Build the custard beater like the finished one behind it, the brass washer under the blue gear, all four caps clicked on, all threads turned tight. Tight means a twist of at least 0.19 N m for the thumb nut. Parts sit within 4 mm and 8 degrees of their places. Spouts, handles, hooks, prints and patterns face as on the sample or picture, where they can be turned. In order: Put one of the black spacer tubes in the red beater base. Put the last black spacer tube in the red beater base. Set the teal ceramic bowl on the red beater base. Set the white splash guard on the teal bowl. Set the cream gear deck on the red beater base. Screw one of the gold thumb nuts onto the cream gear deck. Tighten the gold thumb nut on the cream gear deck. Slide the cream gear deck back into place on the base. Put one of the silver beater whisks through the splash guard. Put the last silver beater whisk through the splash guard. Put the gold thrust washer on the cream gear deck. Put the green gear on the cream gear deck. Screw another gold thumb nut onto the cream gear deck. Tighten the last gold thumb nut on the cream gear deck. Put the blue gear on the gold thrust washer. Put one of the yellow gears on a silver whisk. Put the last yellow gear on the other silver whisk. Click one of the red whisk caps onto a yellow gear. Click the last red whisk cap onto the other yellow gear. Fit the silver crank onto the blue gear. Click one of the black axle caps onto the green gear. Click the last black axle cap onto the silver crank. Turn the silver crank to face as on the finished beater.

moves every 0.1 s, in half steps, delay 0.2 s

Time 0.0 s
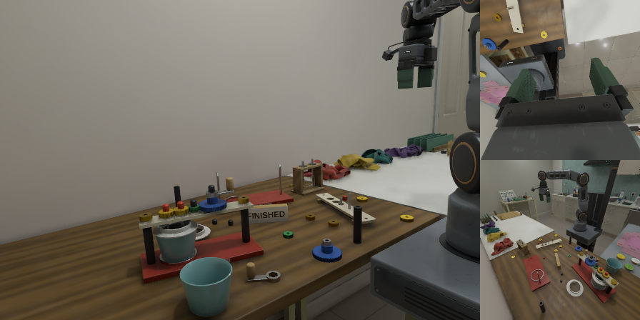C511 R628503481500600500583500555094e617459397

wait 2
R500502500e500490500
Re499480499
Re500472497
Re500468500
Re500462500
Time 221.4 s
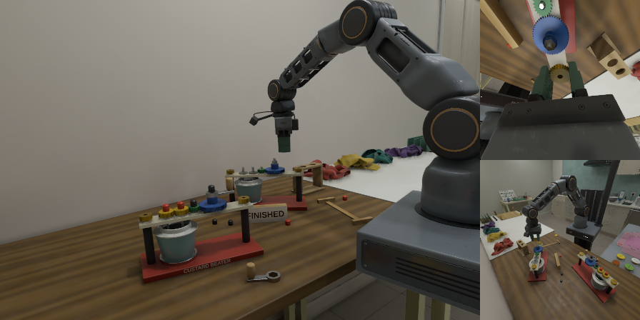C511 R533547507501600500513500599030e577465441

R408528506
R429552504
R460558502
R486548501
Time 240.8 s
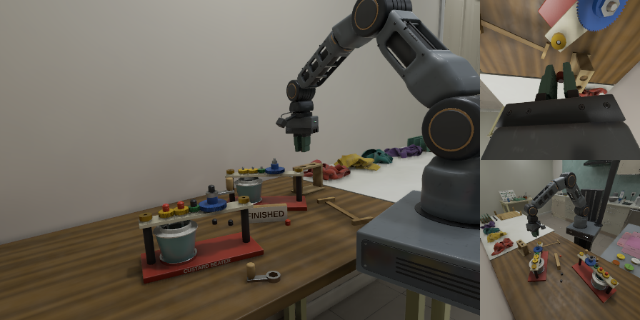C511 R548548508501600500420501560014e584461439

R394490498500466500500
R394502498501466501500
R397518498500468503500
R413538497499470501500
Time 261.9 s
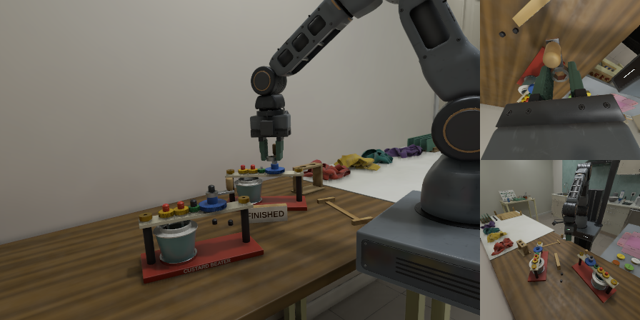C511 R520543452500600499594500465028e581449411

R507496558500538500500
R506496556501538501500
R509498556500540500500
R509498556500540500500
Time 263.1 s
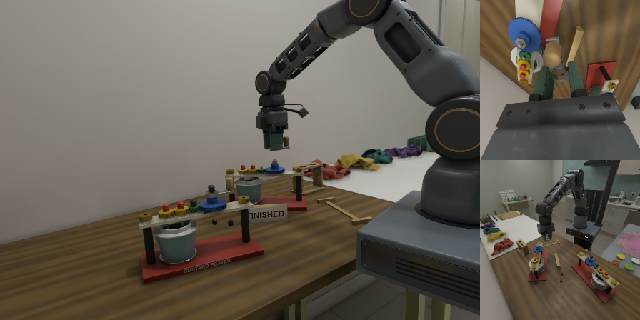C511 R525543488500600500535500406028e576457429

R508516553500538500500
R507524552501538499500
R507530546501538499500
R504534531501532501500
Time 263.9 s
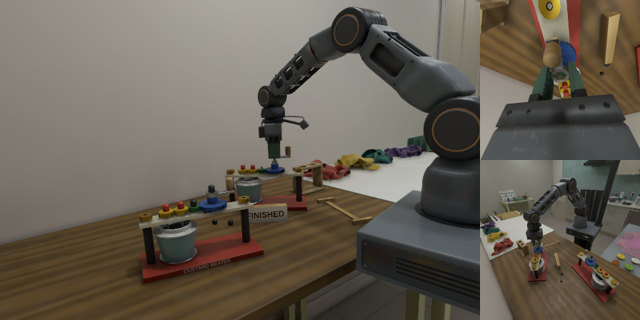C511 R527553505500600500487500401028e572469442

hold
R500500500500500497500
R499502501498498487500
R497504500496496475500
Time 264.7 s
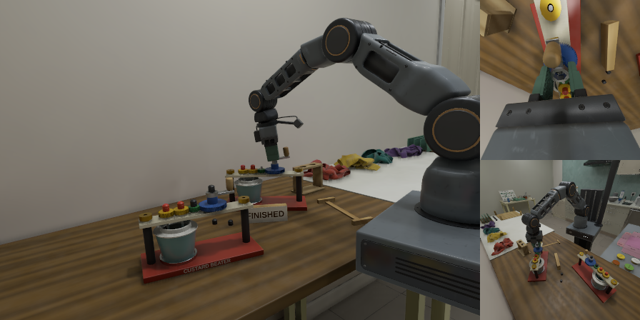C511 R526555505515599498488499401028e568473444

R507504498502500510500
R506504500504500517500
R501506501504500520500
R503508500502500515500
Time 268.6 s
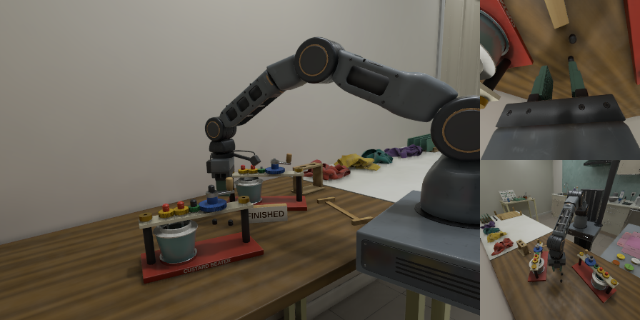C511 R484575476500600500487500401030e549485434

R487548491
R499526499
hold
hold
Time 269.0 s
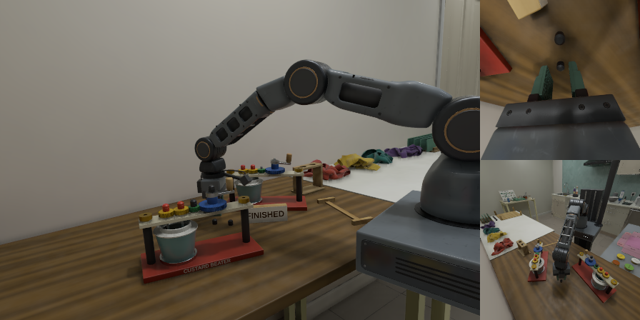C511 R479587472501600500487500401030e542496434

hold
hold
R500514500
R500528500
R500532500
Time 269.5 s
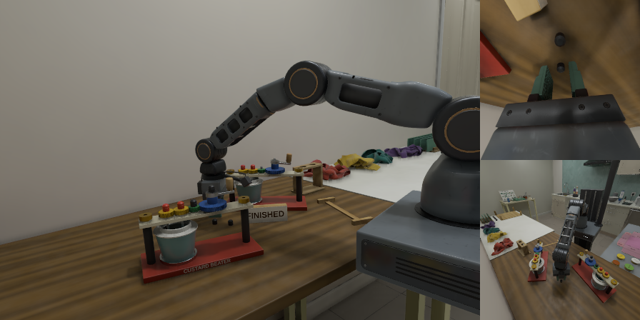C511 R479588472500600500487500401030e542496434

R500524500
R500512500
R500506500
hold
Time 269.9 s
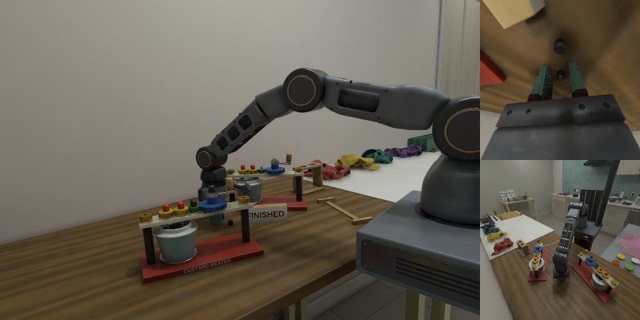C511 R479593472500600500487500401030e541500434

R500500500500500500477
hold
hold
hold
hold
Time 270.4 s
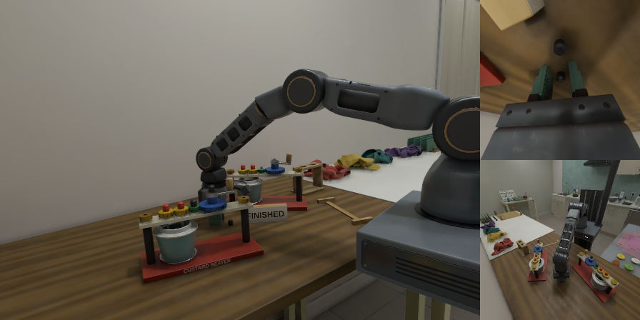C511 R479594472500600500487500401029e541501434

hold
hold
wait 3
R503478503
R509456508
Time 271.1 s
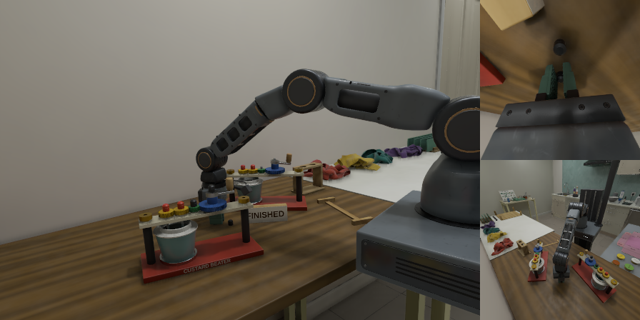C511 R479594472500600500487500401014e541501434

R524436521
R541430535
R552426544
R558428547
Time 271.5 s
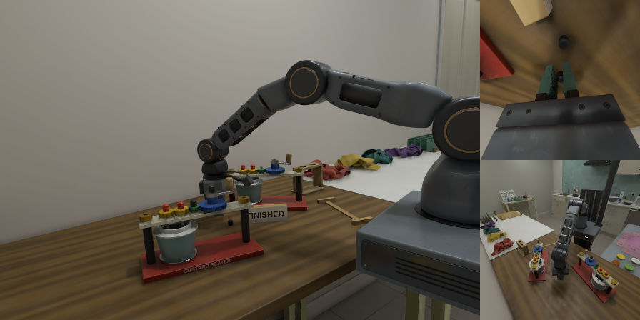C511 R481586474500600500487500401014e544495435

R561432549
R562438553
R565440556
R565442556
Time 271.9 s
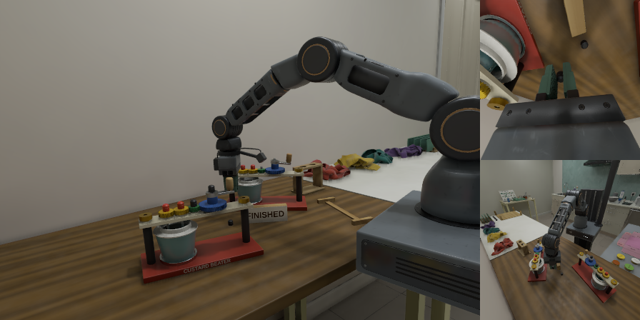C511 R492571484500600500487500401014e552483437

R566446555
R569452557
R564468555
R556484548
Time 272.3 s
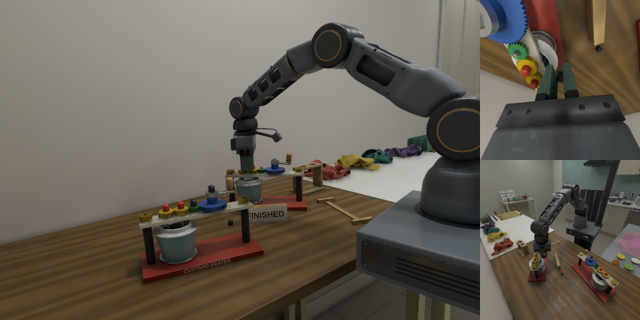C511 R506559496500600500487500401014e561476440

R537504534
R518520516
R504520504
hold
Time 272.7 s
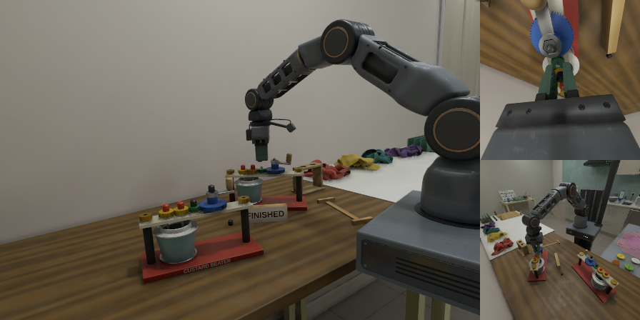C511 R517555506500600500487500401014e567475444

hold
hold
hold
R500504500
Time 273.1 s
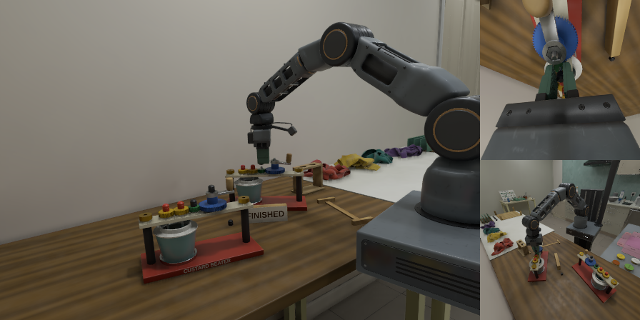C511 R518557507500600500487500401014e567475445

R500508500
R500512500
R500512500
R500512500
hold
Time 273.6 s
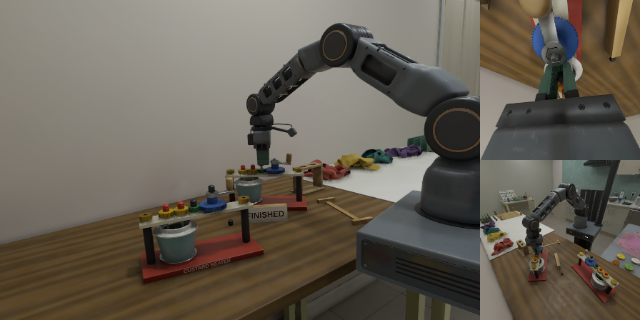C511 R518559507500600500487500401014e566476445

hold
hold
R500506500
R500512500
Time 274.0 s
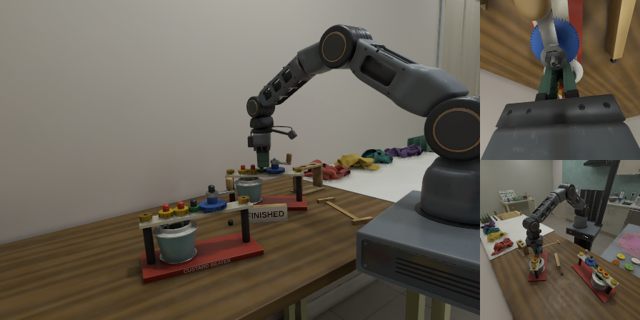C511 R518560507500600500487500401014e566477445

R500516500
R500518500
R500520500
hold
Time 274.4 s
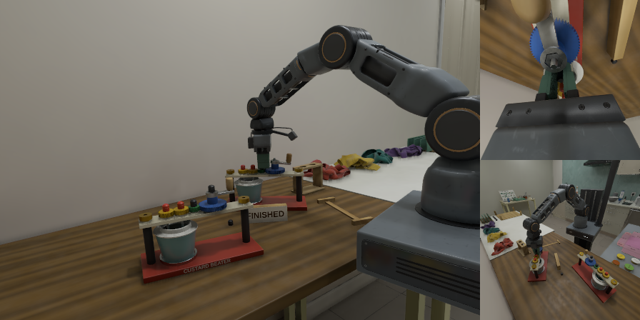C511 R518561507500600500487500401014e566477446

hold
R500508500
R500500500
R500498500
hold
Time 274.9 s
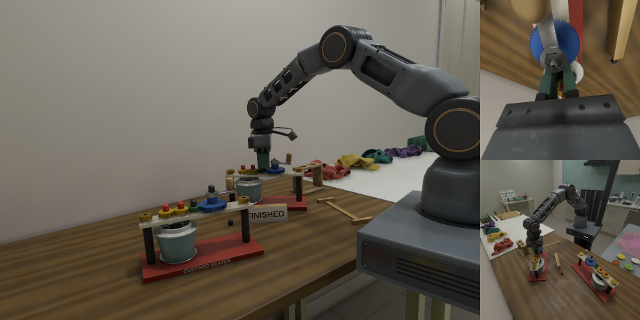C511 R518561507500600500487500401014e566477446

hold
R499498499500500500510
R499498499500500500509
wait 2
R500498500
hold
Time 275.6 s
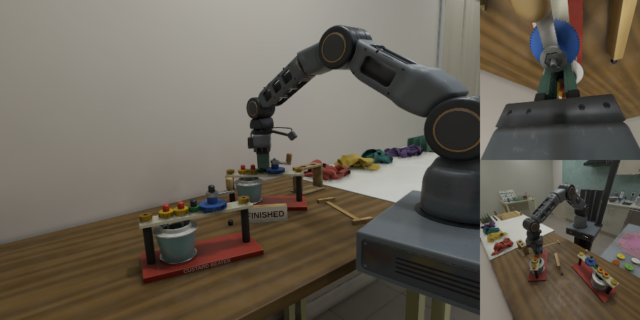C511 R518561507500600500487500401020e566477446

R500488500
R499468499500498500500
R491456489499494501508
R479460473500490503500
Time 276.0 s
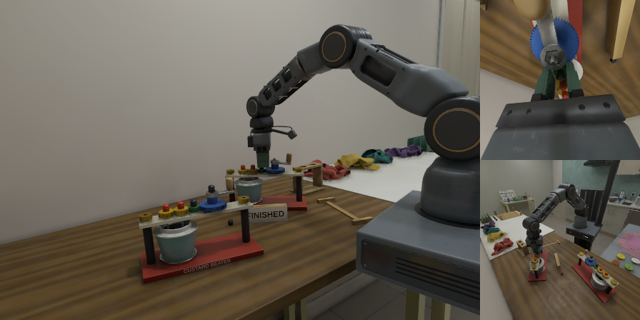C511 R518559506500600500487500401023e566477445

R462480455499484504500
R447508436497480506500
R440534427499478507500
R440548427499476507500
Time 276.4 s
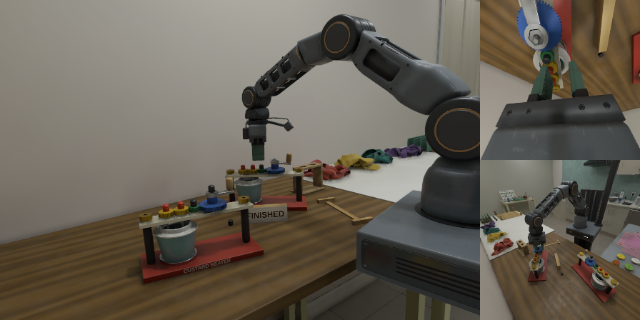C511 R512553500498600499496499400031e566472441

R441554431498476509500
R444560433498476509500
R447564436499476507500
R450568439499478507500
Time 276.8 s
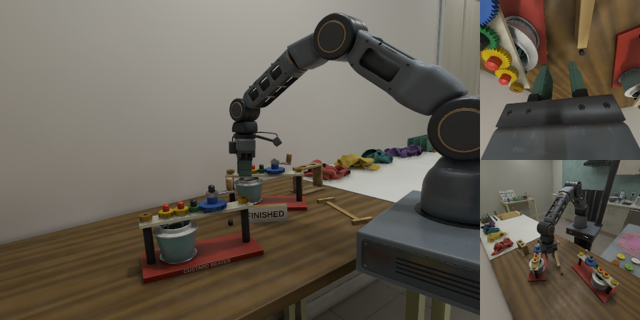C511 R500563484493600497513498401031e560473436

R456570444500478506500
R462570452500480506500
R471562466500484506500
R485550484502490504500
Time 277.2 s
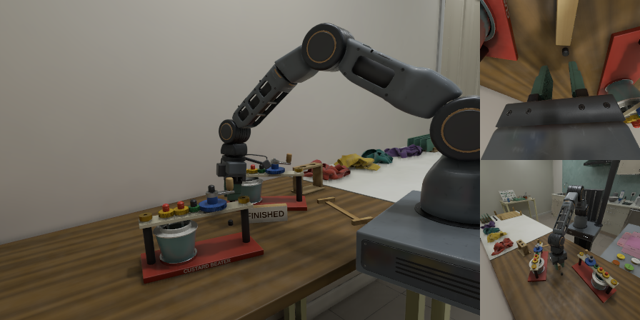C511 R490577472489599495530499405031e553478434

R496532496
R500514500500498500500
hold
hold
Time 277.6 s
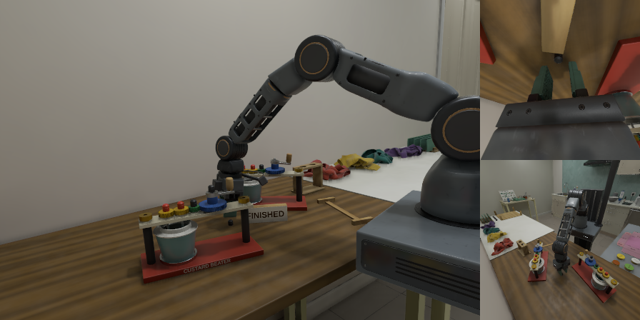C511 R487587468487599495536500407031e549484433

R500514500
R500528500
R500532500
R500524500
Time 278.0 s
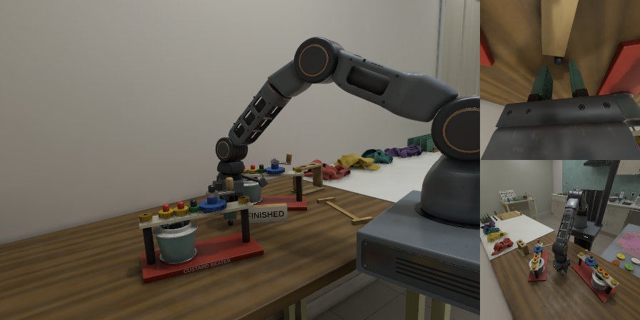C511 R487589468488599495536500407031e548485434

R501514501
hold
hold
R500500500500500500476
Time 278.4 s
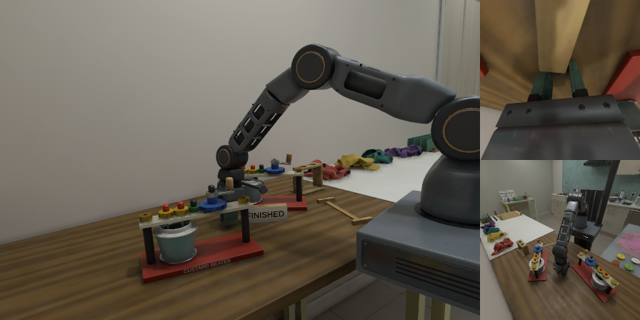C511 R487593468488599495536500407031e547488435

hold
hold
hold
hold
hold
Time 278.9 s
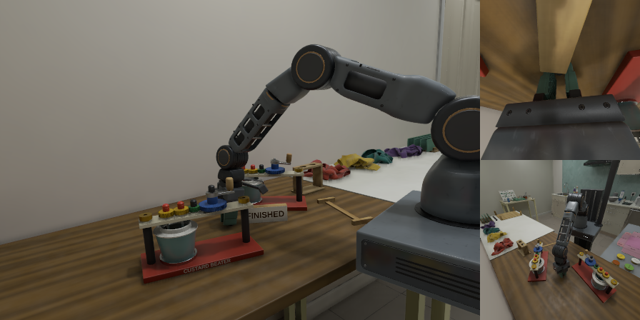C511 R487593468488599495536500407015e547488435

hold
hold
R501474501500496500500
R504446504501488501500
R513418512501478501500
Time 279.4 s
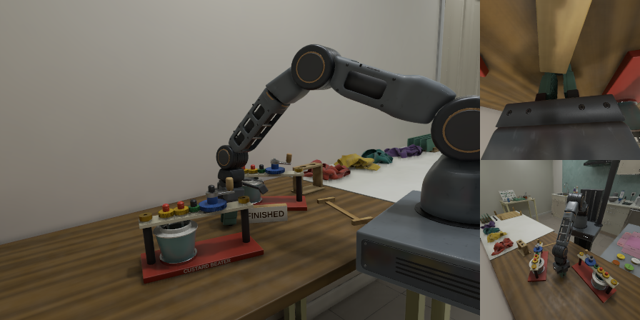C511 R487593468488599495536500407014e547488435

R527408521503470500500
R537404534501468499500
R549408541501466499500
R556416548499466499500
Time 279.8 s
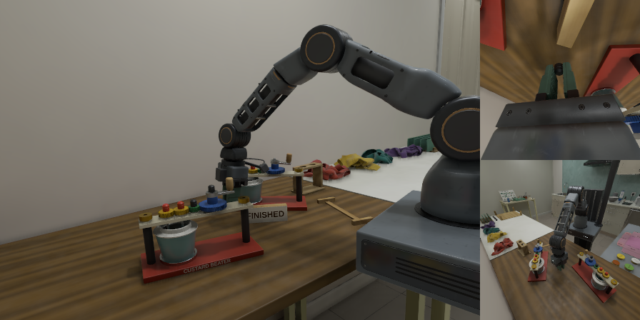C511 R491576472488599495552502415014e552479433

R561422555499466499500
R567430560500466497500
R571438562501466499500
R573444563499466499500
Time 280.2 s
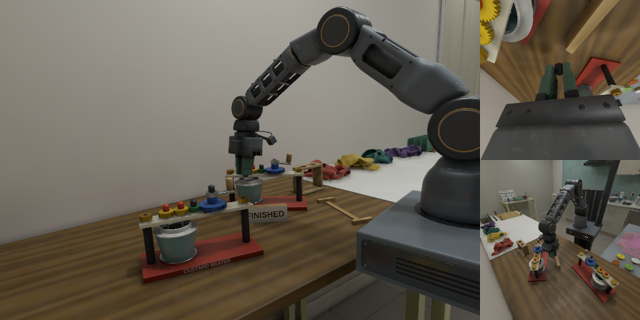C511 R503558483490599491571501430014e562470435

R576452566499466499500
R574468567499468499500
R567486558499472499500
R544510537499480499500
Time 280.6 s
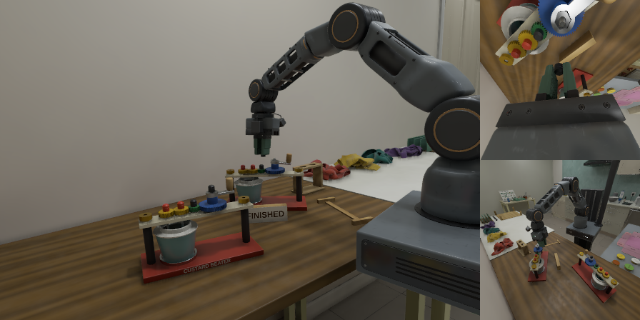C511 R518547496493599489586500450014e570467439

R522526520500488500500
R506522508500494500500
R501508501
hold
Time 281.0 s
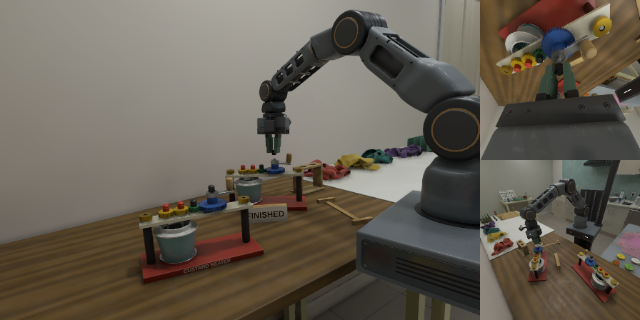C511 R526549504495599487592500461014e573470444

hold
R499502499
R500506500
R500510500
R500512500
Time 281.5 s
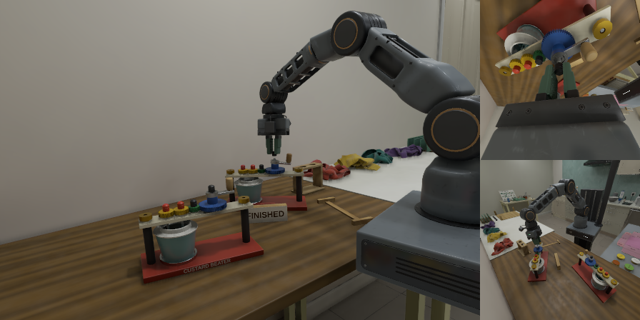C511 R526550504495599487592500462014e573470444

R500512500
R500510500
R500506500
hold
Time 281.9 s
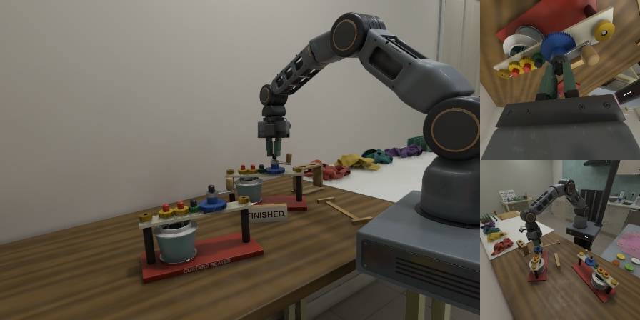C511 R526552504495599487592500462014e573471445

hold
R500500500
R500504500
R501512499
R501516499
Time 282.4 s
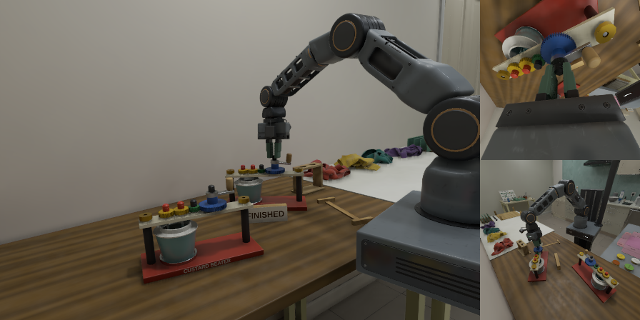C511 R526553504495599487592500462014e573471445

R501520501
hold
R501520499
hold
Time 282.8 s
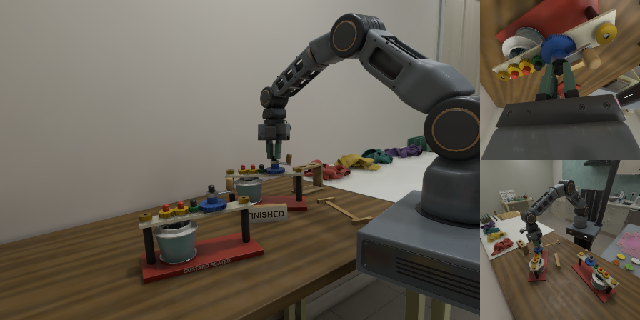C511 R526554504495599488592500462014e572471445

hold
R501508499
R501500499
R501498499
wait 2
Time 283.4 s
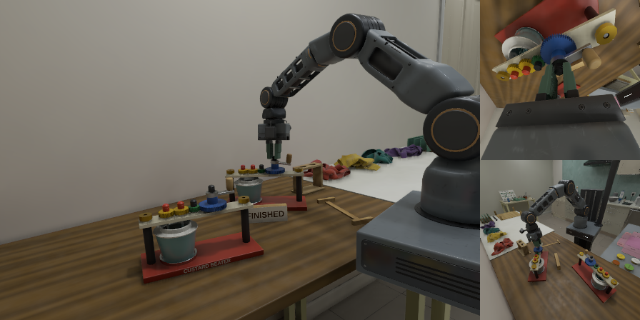C511 R526554504495599487592500462014e573471445

R501498499500500500510
R501498499500500500509
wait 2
R499492501500498500500
R499476501500496500500
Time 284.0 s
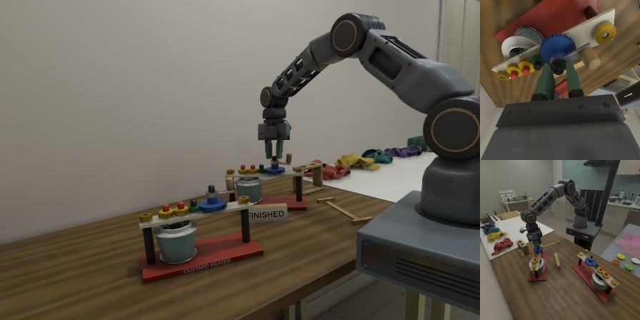C511 R527553503495599487592500462023e573471445

R500472500501486501500
R500482500502474504500
R500492500502466504500
R501494501502464504500
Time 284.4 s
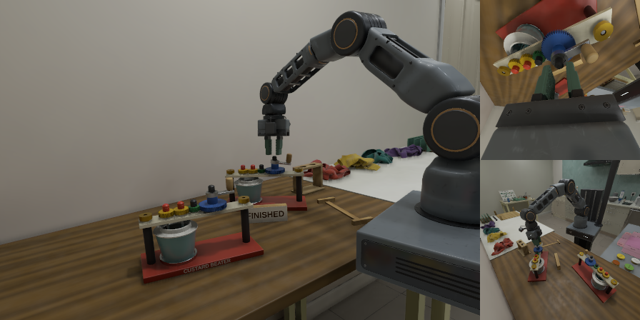C511 R526549504495599488594501466023e573470444

R500494500502462504500
R500496500502462504500
R500496500503464506500
R500496500503464506500
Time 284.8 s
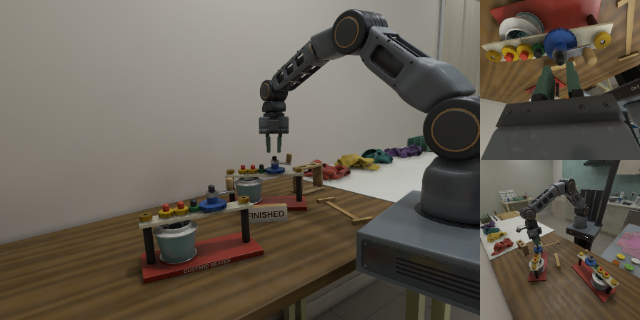C511 R527548504495599487600504491023e573469444

R500494500503464506515
R500494500503462506500
R500494500503462506500
R501494501504464504500
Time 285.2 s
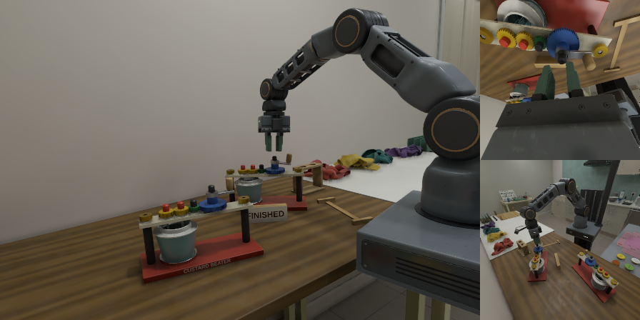C511 R527547504494599488598508518023e574469443

R501496501504464504500
R500496500504464504500
R500494500504464504500
R500494500504464504500
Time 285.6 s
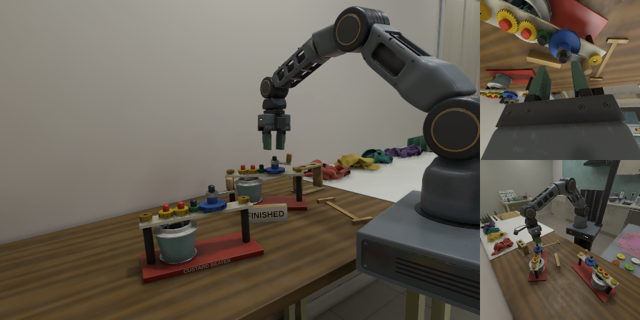C511 R527546504494599489589510544038e574468443

R501494501506462505500
R500494503506464505500
R500494503507464507500
R500496503510464507500
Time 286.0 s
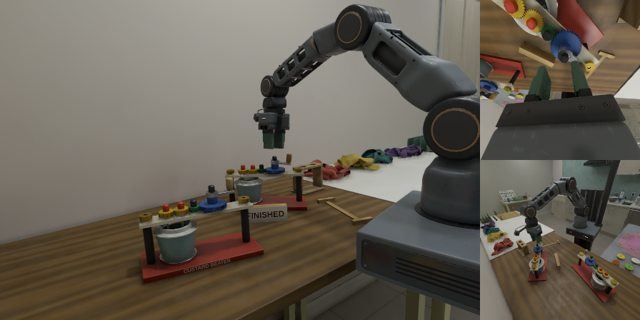C511 R527545504493599491573511567038e575467442

R503498503513466506500
R502498504515468508500
R502502504515468508500
R503504503514466505500
